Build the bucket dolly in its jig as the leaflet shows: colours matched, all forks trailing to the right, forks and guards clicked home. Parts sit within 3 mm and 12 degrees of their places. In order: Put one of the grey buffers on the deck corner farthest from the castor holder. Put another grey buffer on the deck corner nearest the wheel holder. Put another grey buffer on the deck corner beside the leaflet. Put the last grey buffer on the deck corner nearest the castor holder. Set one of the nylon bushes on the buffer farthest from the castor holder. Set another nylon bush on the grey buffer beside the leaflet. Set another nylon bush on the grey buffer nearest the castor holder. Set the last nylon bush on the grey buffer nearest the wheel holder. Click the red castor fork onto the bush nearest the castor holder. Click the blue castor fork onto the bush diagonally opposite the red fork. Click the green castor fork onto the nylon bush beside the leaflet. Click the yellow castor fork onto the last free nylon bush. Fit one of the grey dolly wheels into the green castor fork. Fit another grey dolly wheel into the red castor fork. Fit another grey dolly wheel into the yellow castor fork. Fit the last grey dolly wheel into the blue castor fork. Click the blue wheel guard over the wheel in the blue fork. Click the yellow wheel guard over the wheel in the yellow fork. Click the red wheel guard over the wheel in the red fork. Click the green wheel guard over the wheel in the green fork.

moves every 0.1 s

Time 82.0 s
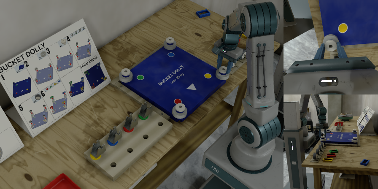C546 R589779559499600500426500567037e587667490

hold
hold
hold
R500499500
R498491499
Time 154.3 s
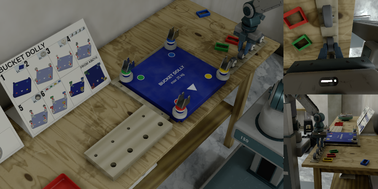C546 R618786597500600500573500432022e650671537

R498485499e504497492
R495470499e507494484
R485457495e502491478
R472456492
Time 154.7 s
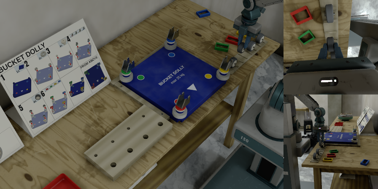C546 R614774596500600501573501432022e651669532

R459460488
R452467486
R449473484
R447478484
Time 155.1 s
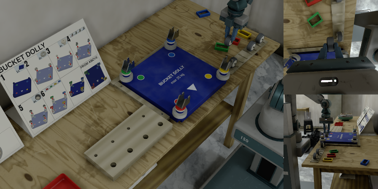C546 R595761590500600501573500432022e644666526

R445482484
R444485484
R443486484
R443488483
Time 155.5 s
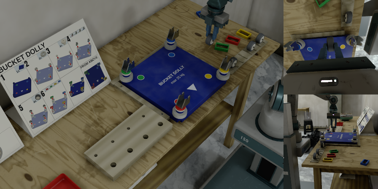C546 R573754584500600500573500432022e638667530

R443490483
R443492483
R442493483500499500500e470511520
R442494483
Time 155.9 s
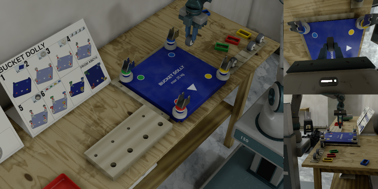C546 R550751577500600500574500432022e628671539

R442495482
R443496482
R443497482
R441498482
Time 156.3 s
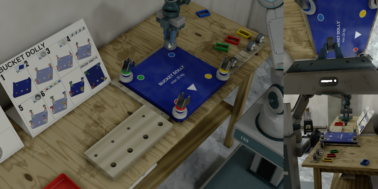C546 R529750571500600500574500432022e613678546

R441500483
R442501482
R442502482e449532505
R443503482e448535500
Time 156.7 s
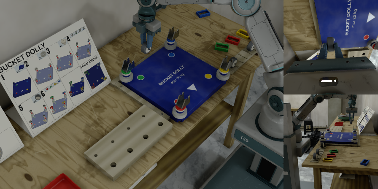C546 R503750563500600500574500432022e593689549

R448506485
R457508486
R473509491e474523496
R487509496501500501500e488514502
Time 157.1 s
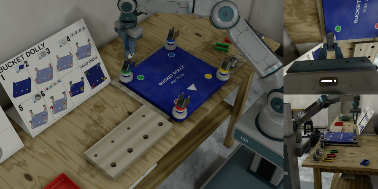C546 R488754558500600500574500432022e575702547

R497506500
hold
hold
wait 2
R501501500
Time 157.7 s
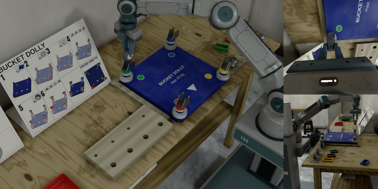C546 R488755558500600500573501432022e575703548

R501502501500501500500
R501503501
R501505500
R501506499
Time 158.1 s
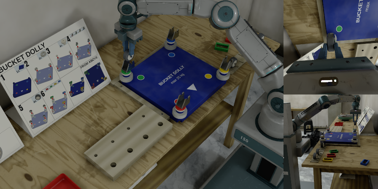C546 R488756559500600500573500431022e576703548

R500506499
R500506500
R500506500
R500506500
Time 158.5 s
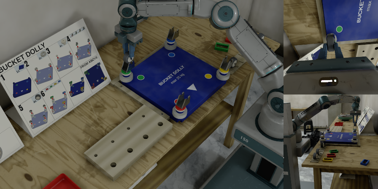C546 R488758559500600500573500431022e576703549

R500505500
R500506500
R501506500
R501506500
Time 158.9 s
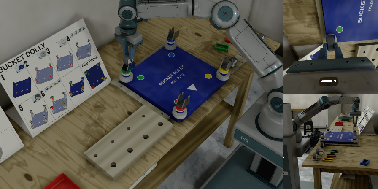C546 R488761558500600500573500431022e576704550

R500505500
R500505500
R500506500
R500506500
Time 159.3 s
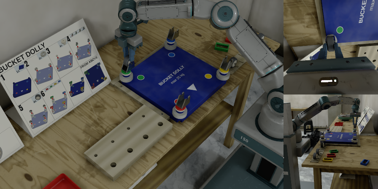C546 R488763559500600500573501431022e576704550

R500505500
hold
hold
R500501500500500500515
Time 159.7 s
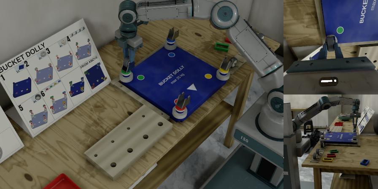C546 R488764559499600500573501431022e576705550

hold
hold
hold
R501498500
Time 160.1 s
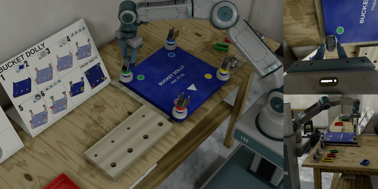C546 R488765559499600500573501431037e576705551

R500488500
R501476500
R510472502
R523478505500500500504
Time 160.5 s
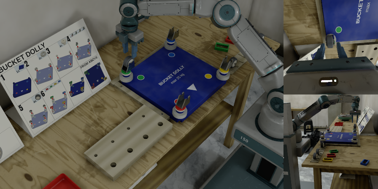C546 R490756559499600500573501432037e577702549

R540486509
R551491511
R558494512
R559497513
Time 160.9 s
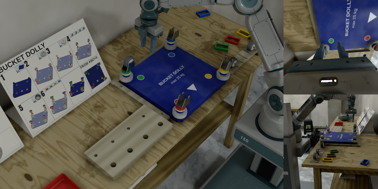C546 R508753563499600501573501432041e596691553

R559499512499500499500
R559500512
R559501512
R559502512
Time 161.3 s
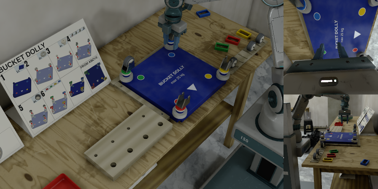C546 R531753567499600500573501432041e617681551

R558503513
R558504513
R558506512
R558507512
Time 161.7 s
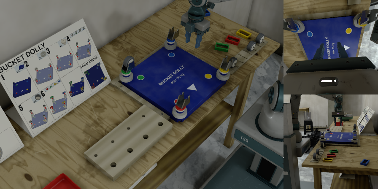C546 R554755572500600501573501432041e635673543

R558509512e538491481
R557510512
R557513512499500500500
R556515512
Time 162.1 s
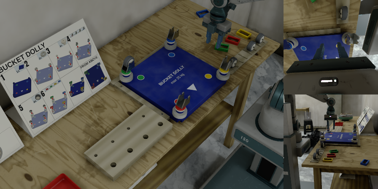C546 R580760578500600500573500432041e649670535

R555519512e522496480
R553523511e517497483
R546530509e514501493
R538536508e506502501
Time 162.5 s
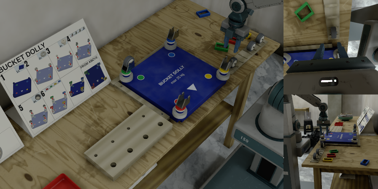C546 R600770582500600500573500432041e657670530

R523533505e498502505
R509523501e493500505
R502512500500499500500e494500504
Re496499501
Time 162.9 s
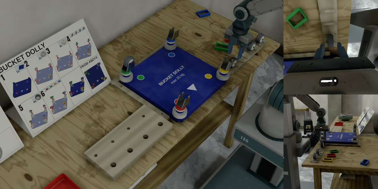C546 R604779583500600500574500433041e656670532

hold
hold
hold
R499509500e494500504
R499518500501501499500e489501508
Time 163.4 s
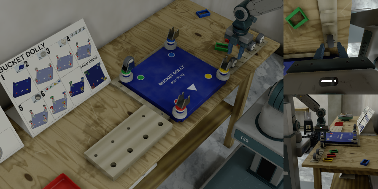C546 R604780583500600500574500433041e655670532

R499519500e489501508
R500513500e492501506
R500506500e496500503
R500503500e499500501
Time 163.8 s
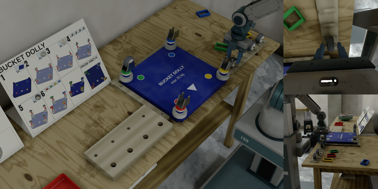C546 R604786583501600500573500432041e651671535

hold
R501500500500500500460
hold
hold
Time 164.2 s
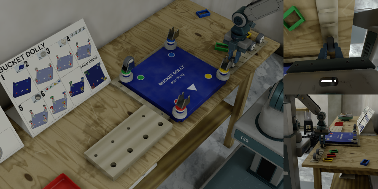C546 R604786583501600500573500432022e652671535

hold
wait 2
R500484500
R500467500
R500450500
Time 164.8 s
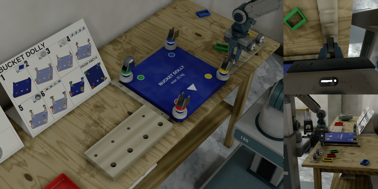C546 R604780583501600501573500432022e651669530

R499445500
R497453498
R494466493
R493475491e479493472
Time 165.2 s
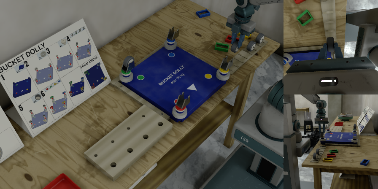C546 R603762582501600501574500432022e644663514

R490478489e491496479
R485482482e511499490
R480484475e522501495
R475484468e523502496
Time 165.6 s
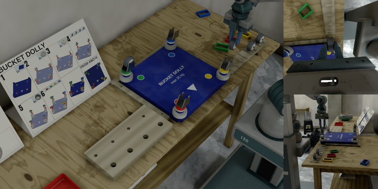C546 R599755576501600501573500432022e645662509

R468485462e519502497
R464487456
R461490453
R461492452
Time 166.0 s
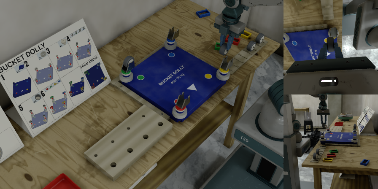C546 R586749561501600501573500432022e651663508

R460494452
R461495453
R460497453
R460499453
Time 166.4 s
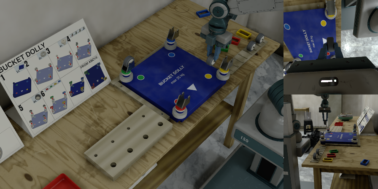C546 R570747542501600501573500432022e645662506

R460500452
R461501452
R461504453
R463507456
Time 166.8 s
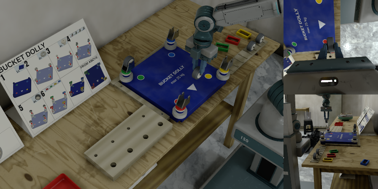C546 R552747520501600500574500432022e634661502

R469511463
R478514473
R489516486
R496514496
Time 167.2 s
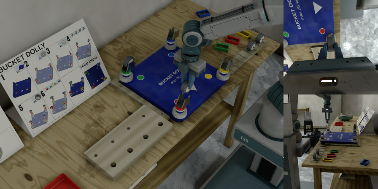C546 R542753508501600500574500432022e623662497

hold
R501502501
hold
hold
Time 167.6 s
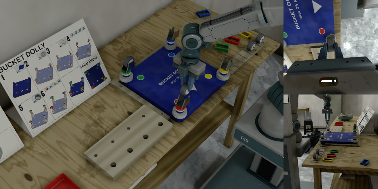C546 R543755508500600500574500432022e623662497

hold
R499500499
R498502497
R497503497
R498505498
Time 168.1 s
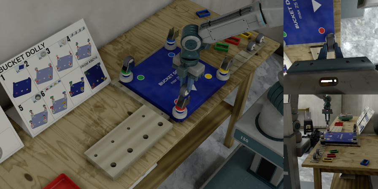C546 R542756508500600500574500432022e622662496

R499505500
R500506500
R500506500
R500506500
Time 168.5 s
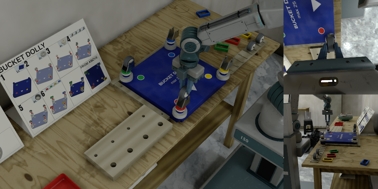C546 R542758507500600500574500432022e621662496

R500505500
R500505500
R500506500
R500506500
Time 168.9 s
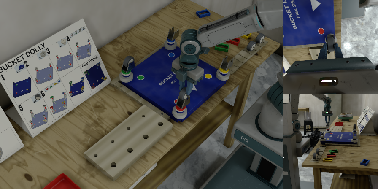C546 R542760507500600500574500432022e620663495

R501506500
R501506500
R500506500
R499506500
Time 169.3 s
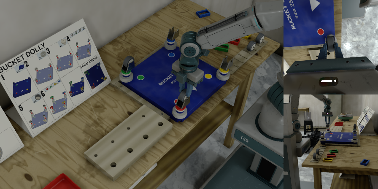C546 R542763507500600500574500432022e618663495

R500506500
R500506500
hold
hold
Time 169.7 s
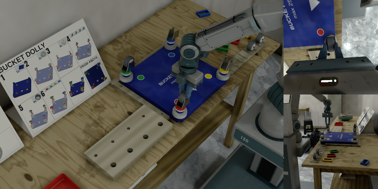C546 R542765508500600500574500432022e617663495

R500500500
hold
hold
R500500500501500500515
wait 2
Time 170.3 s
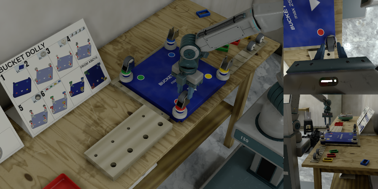C546 R542765507500600501574500432037e617663494

hold
R500496500
R500488500
R500480500
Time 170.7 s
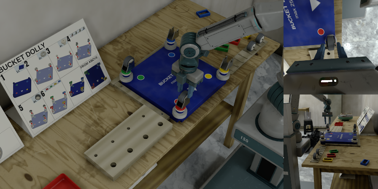C546 R542762507500600501574500432037e618663495

R500477500
R500482500
R500490500
hold
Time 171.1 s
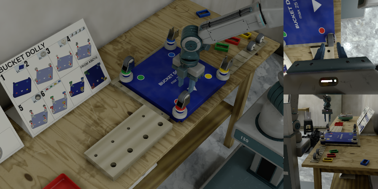C546 R542756508500600501574500432037e622662496

hold
hold
B498500500
B491500500
B479500500
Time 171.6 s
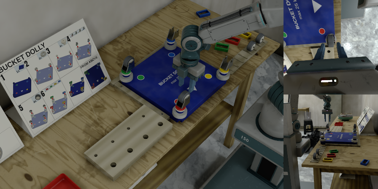C546 R542756508500600501574500432037e622662497

B465500500
B453500501
B444500501
B437500501
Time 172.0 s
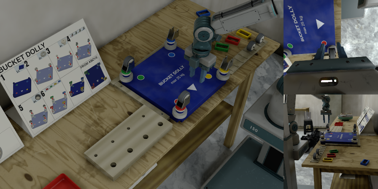C546 R554756521500600501574500432037e634662509

B432500501
B430500501
B431500501
B434500500
